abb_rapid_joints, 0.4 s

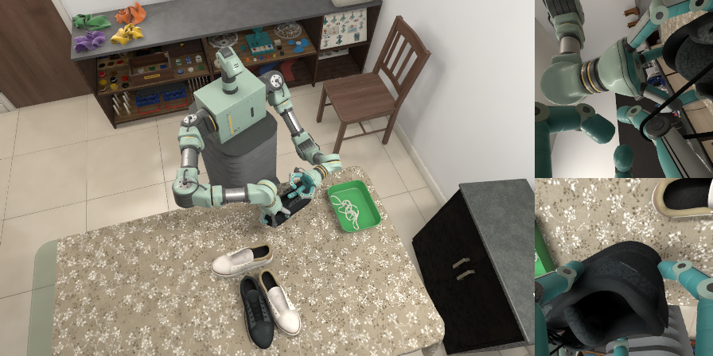R joints 106 39 -103 98 -98 90 -2, 511 -158 247, -1 21 -98, -85 -52 -10, 91, tips 0 -57 147, 46 22 146, -47 22 147. L joints 46 0 -14 91 115 -87 -7, 541 -96 367, 4 -100 4, -18 -4 -98, 9, tips 0 -1 146, 16 -9 109, -16 -10 109. Torso joints 349. Base. Camera 994 -568 1564, -41 32 -85, 64 77 -1
T_ROB_R: MoveAbsJ [106.0,39.0,-103.1,98.2,-97.9,90.1,-2.2], vmax, fine, tool0;
T_ROB_R: g_MoveTo 90.6;
T_ROB_R: Set_thumb [0.0,-56.9,146.5];
T_ROB_R: Set_index [45.8,22.5,146.3];
T_ROB_R: Set_middle [-47.1,22.3,146.7];
T_ROB_L: MoveAbsJ [45.6,0.0,-14.2,91.4,114.9,-86.5,-7.5], vmax, fine, tool0;
T_ROB_L: g_MoveTo 9.3;
T_ROB_L: Set_thumb [0.0,-0.6,146.2];
T_ROB_L: Set_index [16.2,-9.3,108.7];
T_ROB_L: Set_middle [-16.1,-9.6,108.7];
Set_torso [349.4];
Set_base [0.0,0.0,0.0];

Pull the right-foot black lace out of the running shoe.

T_ROB_R: MoveAbsJ [106.0,39.1,-102.9,98.2,-97.7,90.1,-2.4], vmax, fine, tool0;
T_ROB_R: g_MoveTo 75.4;
T_ROB_R: Set_thumb [-1.0,-29.9,142.5];
T_ROB_R: Set_index [26.4,9.8,143.2];
T_ROB_R: Set_middle [-16.1,-3.7,135.7];
T_ROB_L: MoveAbsJ [48.6,0.8,-14.4,89.1,115.9,-86.7,-5.8], vmax, fine, tool0;
T_ROB_L: g_MoveTo 9.7;
T_ROB_L: Set_thumb [0.0,-0.7,147.2];
T_ROB_L: Set_index [15.7,-9.1,109.0];
T_ROB_L: Set_middle [-16.1,-9.7,108.7];
Set_base [0.0,-0.1,0.0];
